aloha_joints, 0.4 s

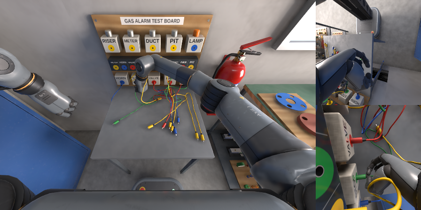R joints 79 16 -65 48 -100 68 -2, 671 138 832, 56 64 -53, -40 -36 -84, 0, tips 15 38 108, 24 52 109, 6 44 67, -13 42 60. L joints 76 127 -77 125 -65 68 55, 406 372 955, 62 30 -72, 44 63 64, 6, tips 17 -30 107, 25 -63 109, 6 -44 75, -13 -40 67. Torso joints 530. Base. Head 0 50. Camera 125 0 1281, 65 0 -76, 0 -100 0
[1.320, 2.221, -1.338, 2.180, -1.129, 1.183, 0.966, 0.07, 0.017, -0.030, 0.107, 0.025, -0.063, 0.109, 0.006, -0.044, 0.075, -0.013, -0.040, 0.067, 1.372, 0.279, -1.128, 0.834, -1.745, 1.183, -0.037, 0.00, 0.015, 0.038, 0.108, 0.024, 0.052, 0.109, 0.006, 0.044, 0.067, -0.013, 0.042, 0.060, 0.530, 0.000, 0.000, 0.000, -0.001, 0.869]

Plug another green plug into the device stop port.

[1.317, 2.211, -1.338, 2.173, -1.132, 1.183, 0.968, 0.07, 0.017, -0.031, 0.107, 0.025, -0.063, 0.109, 0.006, -0.044, 0.076, -0.013, -0.040, 0.067, 1.383, 0.248, -1.121, 0.764, -1.741, 1.173, -0.072, 0.00, 0.019, 0.050, 0.102, 0.023, 0.040, 0.102, 0.006, 0.044, 0.067, -0.013, 0.042, 0.059, 0.530, 0.000, 0.000, 0.000, -0.002, 0.869]
